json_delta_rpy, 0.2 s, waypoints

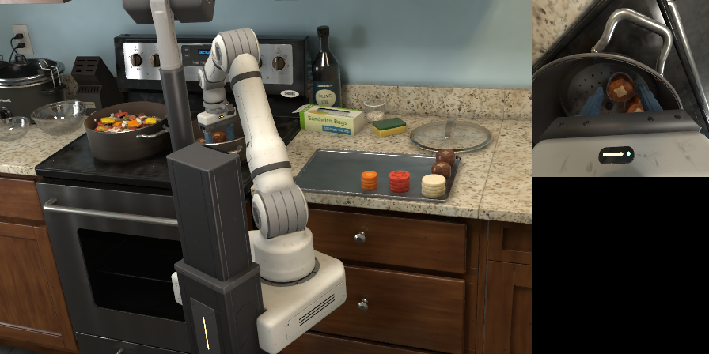R 322 497 64, 0 -1 -100, -99 14 0, 63. Base. Camera -996 -1084 923, 62 66 -43, 69 -71 -10

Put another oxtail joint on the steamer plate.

{"arm": {"position": {"x": 2.7, "y": -7.2, "z": 44.0}, "rotation": {"roll": 0.1, "pitch": 0.0, "yaw": 0.0}}, "base": {"forward": 1.2, "left": 0.0, "turn_left": 0.0}}
